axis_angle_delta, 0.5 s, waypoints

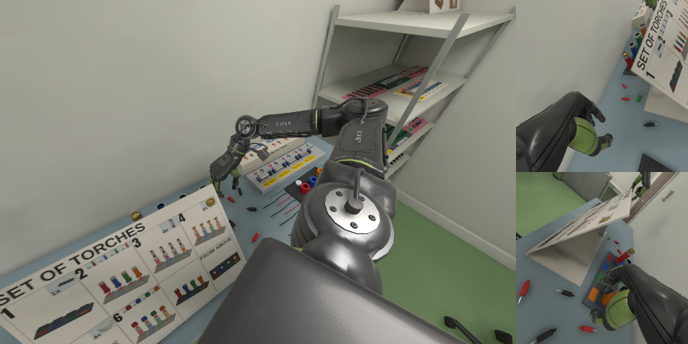R 366 -373 138, 0 1 -100, 41 91 0, 36, tips 15 21 124, 23 72 125, 6 72 125, -10 40 66, -22 39 60. L 556 194 232, 0 0 -100, -50 87 0, 13, tips 15 -27 124, 15 -66 125, 7 -44 74, -10 -40 66, -21 -39 60. Base. Head -59 44. Camera 65 -72 623, 37 -62 -70, -86 -51 0

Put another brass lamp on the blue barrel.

right position: -13.3 -14.5 -3.5; rotation: 0.00 0.01 -1.00 25.3; gripper: 3.6; thumb: 0.0 0.0 0.0; index: 0.0 0.1 0.0; middle: 0.0 0.1 0.0; ring: 0.0 0.0 0.0; little: 0.1 0.0 -0.1
left position: 0.0 0.0 0.0; gripper: 1.2; thumb: 0.0 0.0 0.0; index: -0.1 0.0 0.0; middle: 0.0 0.0 0.0; ring: 0.0 0.0 0.0; little: 0.0 0.0 0.0
base: 0.0 0.0 0.0
head: 0.1 0.0
